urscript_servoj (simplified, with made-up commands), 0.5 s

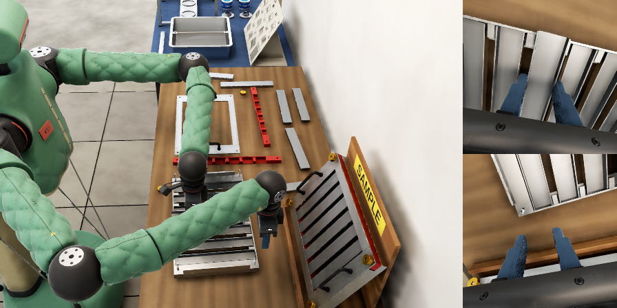R joints 97 53 -95 89 94 -90 33, 860 -396 105, 0 0 -100, -5 100 0, 36. L joints 91 4 -92 96 -87 87 -83, 642 -257 47, -4 0 -100, -10 99 0, 35. Torso joints 576. Base. Camera 747 -1233 1154, 1 75 -66, 100 0 2
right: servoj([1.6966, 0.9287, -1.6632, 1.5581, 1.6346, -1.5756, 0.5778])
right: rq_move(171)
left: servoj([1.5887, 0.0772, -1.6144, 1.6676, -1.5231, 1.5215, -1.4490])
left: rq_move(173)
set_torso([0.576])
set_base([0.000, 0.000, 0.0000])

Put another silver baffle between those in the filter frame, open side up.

right: servoj([1.6960, 0.9260, -1.6625, 1.5573, 1.6346, -1.5758, 0.5798])
left: servoj([1.5892, 0.0830, -1.6143, 1.6728, -1.5240, 1.5214, -1.4495])
left: rq_move(192)
set_base([0.000, 0.000, 0.0007])
